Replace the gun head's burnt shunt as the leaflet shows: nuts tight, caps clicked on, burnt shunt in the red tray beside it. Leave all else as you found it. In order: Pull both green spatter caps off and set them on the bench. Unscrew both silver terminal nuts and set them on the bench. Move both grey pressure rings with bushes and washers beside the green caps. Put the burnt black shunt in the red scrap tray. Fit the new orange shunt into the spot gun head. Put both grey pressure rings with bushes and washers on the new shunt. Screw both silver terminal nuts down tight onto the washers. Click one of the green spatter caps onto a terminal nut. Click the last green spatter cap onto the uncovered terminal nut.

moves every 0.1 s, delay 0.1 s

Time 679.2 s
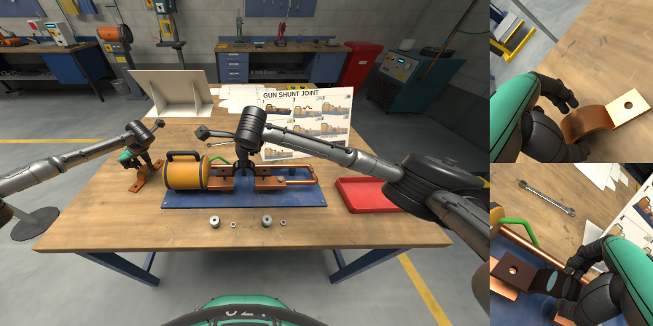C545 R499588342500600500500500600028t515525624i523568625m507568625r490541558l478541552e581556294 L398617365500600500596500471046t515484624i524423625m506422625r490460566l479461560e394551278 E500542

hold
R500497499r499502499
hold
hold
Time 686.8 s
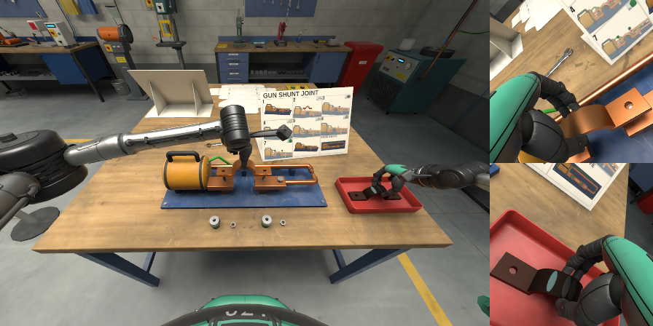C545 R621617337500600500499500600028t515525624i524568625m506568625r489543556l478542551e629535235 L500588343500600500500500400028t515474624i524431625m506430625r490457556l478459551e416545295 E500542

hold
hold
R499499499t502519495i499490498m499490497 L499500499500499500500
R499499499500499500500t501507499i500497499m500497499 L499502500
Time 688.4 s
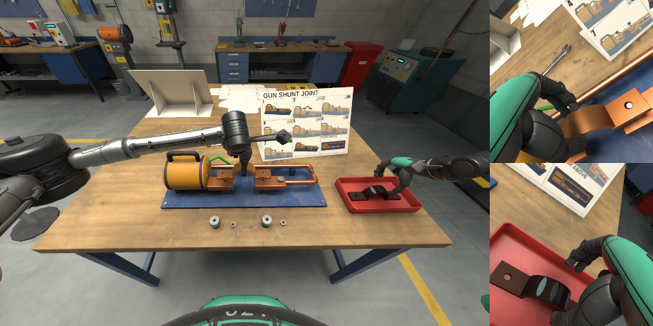C545 R621609337500600500498500600062t515508625i524585626m506585625r490541564l479539558e629532233 L500591343500600499501499400028t516474624i524431625m506430625r490457556l478459551e417546295 E500542

Rr500500501
R501499500
hold
R501499499
hold
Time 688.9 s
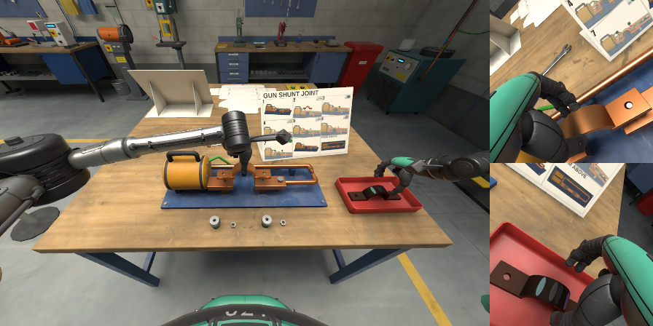C545 R621609337500600500498500600062t515508625i524585626m506585625r490540566l478539560e629532233 L500591343500600499501499400028t516474624i524431625m506430625r490457556l478459551e417546295 E500542

R500500499
hold
L500500499
L500506499
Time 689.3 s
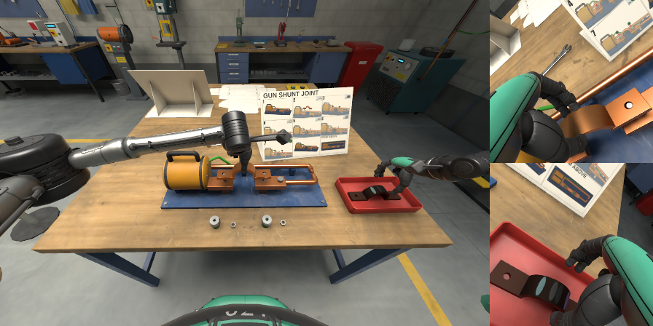C545 R621609337500600500498500600062t515508625i524585626m506585625r490540566l478539560e629532233 L500591343500600499501499400028t516474624i524431625m506430625r490457556l478459551e417546295 E500542

L500511499e499503499
L500512499e500503499
L500511499e500503499
L500511499e500504499
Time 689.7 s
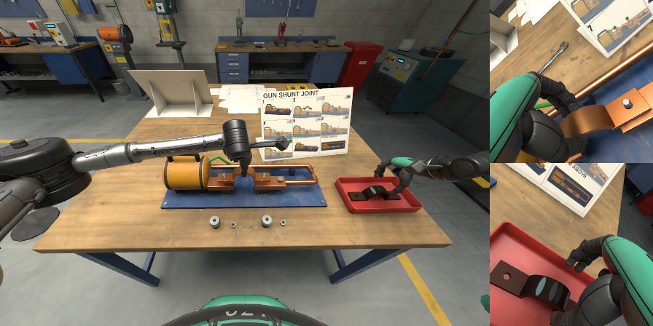C545 R621609337500600500498500600062t515508625i524585626m506585625r490540566l478539560e629533233 L500596343500600499502499400028t516474624i524431625m506430625r490457556l478459551e417548295 E500542

L500509499e500504499
Le500502500
hold
hold
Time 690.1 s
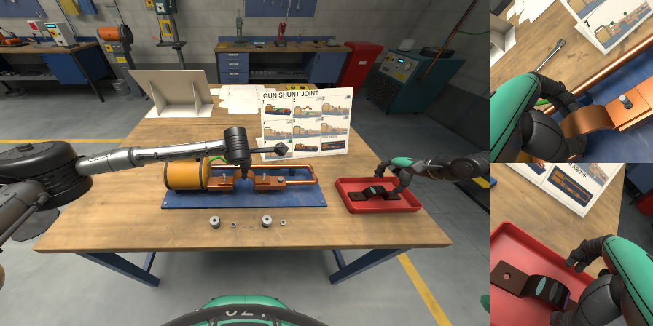C545 R621609337500600500498500600062t515508625i524585626m506585625r490540566l478539560e629532233 L500600343500600500501500400028t516474624i524431625m506430625r490457556l478459551e417549295 E500542

hold
L500500499t502482495i499510497m499510496
Lt501494499i500503499m500503499
Lt500501500i500499500m500499500
L500498499t500501500i500499500m500499500
L500491499t500502500i500498500m500498500
L500483500t500502500i500498500m500498500
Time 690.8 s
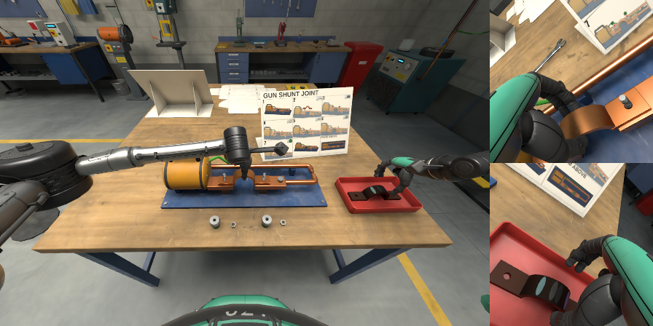C545 R621609337500600500498500600062t515508625i524585626m506585625r490540566l478539560e629532233 L500599343500600500502500400032t515476624i524429625m506429625r490457556l478459551e417549295 E500542

L500479500t500506500i500495500m500495500r500501501l500501501
L500481500t500511500i500490500m500490500r500500503l500501504
L500488500t500514500i500488500m500488500r500502506l500501503
Li500492500m500492500r500501503l501501506
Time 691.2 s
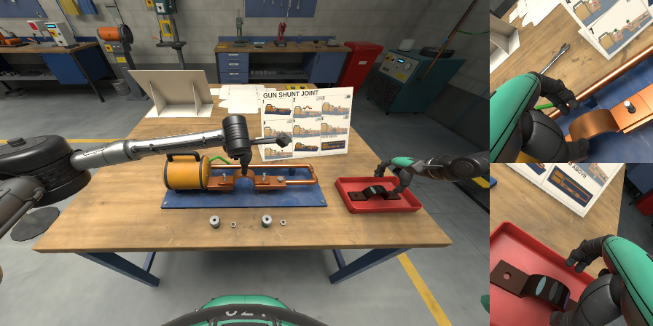C545 R621609337500600500498500600062t515508625i524585626m506585625r490540566l478539560e629532234 L500592343500600500502499400044t515482624i524423625m506423626r490458558l478459553e417547295 E500542

Lr500503504
Lr500502503l501501504
Lr500501503
Lr500500502
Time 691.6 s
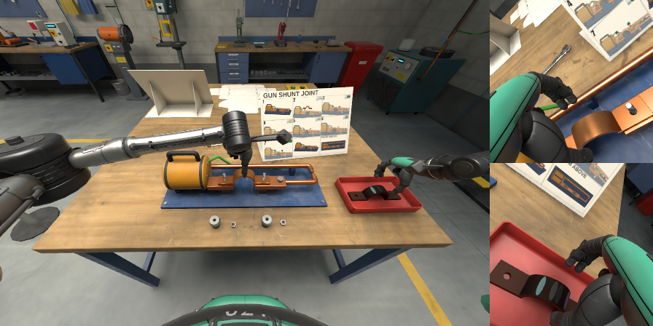C545 R621609337500600500498500600062t515508625i524585626m506585625r490540566l478539560e629532233 L500591343500600499501499400062t515492624i524415625m506415626r490460563l479461558e417546295 E500542

hold
L500500501r500499502
hold
hold
hold
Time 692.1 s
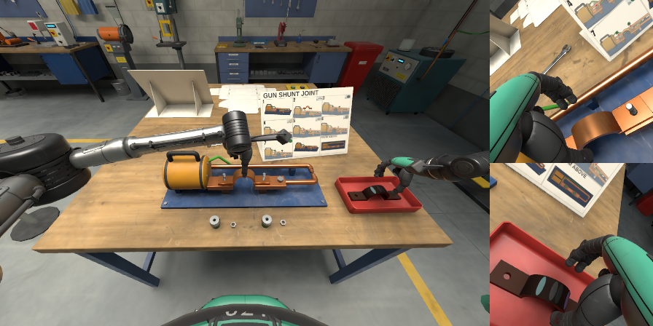C545 R621609337500600500498500600062t515508625i524585626m506585625r490540566l478539560e629532233 L500591343500600499502499400062t515492624i524415625m506415626r490460566l479461559e417546295 E500542

Li500498500m500501500
Lt500505501i498493501m499512496
Lt500512500i495486500m499531481
Lt500517499i494484499m499537462
Lt500515498i494487498m501527459
Li497494498m501511473
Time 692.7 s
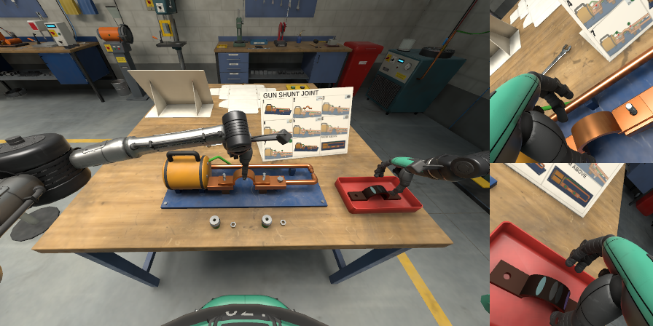C545 R621609337500600500498500600062t515508625i524585626m506585625r490540566l478539560e629532233 L500591343500600499501499400065t515503625i520401626m505446605r490460566l479461559e417546296 E500542

Li497498499m501502486
Lm500500494
hold
Rt500499500i499502500m500499500
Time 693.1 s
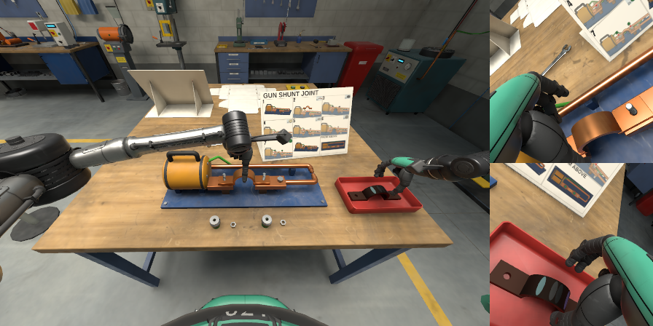C545 R621609337500600500498500600062t515508625i524585626m506585625r490540566l478539560e629532233 L500591343500600499502499400071t515512623i515395624m506456576r490460566l479461559e417546296 E500542

Rt500495501i497507501m499488496 Lm500500499
Rt500488500i495514500m499470481
Rt500483499i494517499m499464463
Rt500485498i494513498m500473461
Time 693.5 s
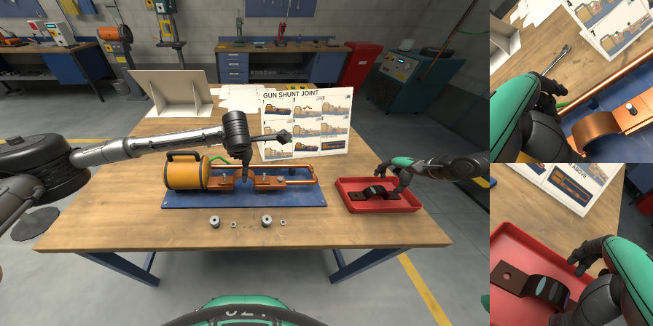C545 R621609337500600500498500600064t515503625i521593626m506570619r490540566l478539560e629532233 L500591343500600499502499400072t515512623i515394624m506456574r490460566l479461559e417546295 E500542

Ri498507498m500490472
Ri498502499m501496488
Rm501499493
hold
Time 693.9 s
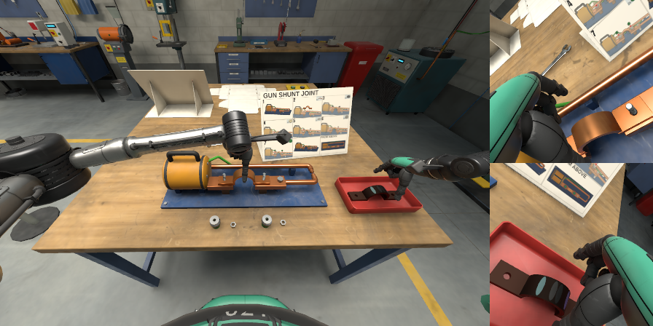C545 R621609337500600500498500600071t515488623i517603625m505544579r490540566l478539560e629532233 L500591343500600499502499400072t515512623i515394624m506456574r490460566l479461559e417546295 E500542

hold
R487499497500498500500t500508502i499496501m500500499 L499500494500502500500t500496501i500504501
R473499493500495500500t500514502i499490501 L497500488500505500500t500491502i500509502
R456500489500491500500t500515501i499489500 L495501482500507500500t500489501i500511501e486497494
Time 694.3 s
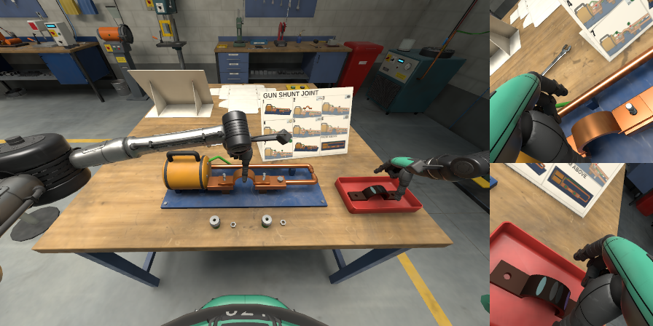C545 R620609337500600500497500600068t515489623i515601625m506544575r490540566l478539560e629532233 L500591343500600499501499400071t515512623i515395624m506456574r490460566l479461559e417546295 E500542

R445500486500489500500t500511500i500494499 L493501478500509500500t500487500i500513500
R436500484499487500500t500509499 L492502473500511500500t500489500i500512500
R433500483499487500500t500511500i500495499 L490505470500513500500t500489500i500512500
R432500483500486501500t500510500i500490500 L487509468500514500500t500488500i500506500
